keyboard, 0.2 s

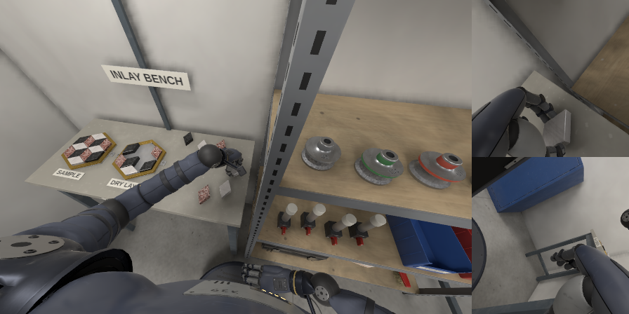R 87 733 48, -27 88 40, -96 -20 -19, 96, tips 15 -12 123, 21 106 124, 4 106 125, -13 107 122, -28 104 102. L -8 593 402, 1 100 1, -52 2 -85, 37, tips 15 -20 124, 23 -72 126, 6 -72 125, -10 -40 61, -21 -40 55. Base. Camera 1440, 0 79 62, 100 0 0

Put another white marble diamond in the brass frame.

L> a7 r19 w1 x15 ring 0 0 -2 little 0 0 -2
